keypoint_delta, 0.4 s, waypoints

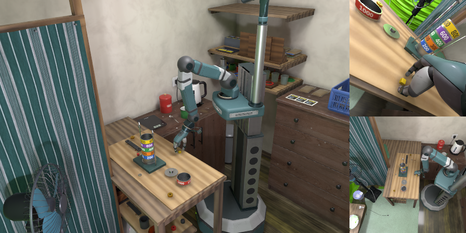R -20 1082 1594, -2 100 5, -86 0 -50, 21, tips 15 21 125, 15 72 126, 6 43 74. Base. Camera 1116, -2 46 89, 100 5 0

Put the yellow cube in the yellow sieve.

R500508500495500497503500502t500502500i500499500m500500500 B500500500
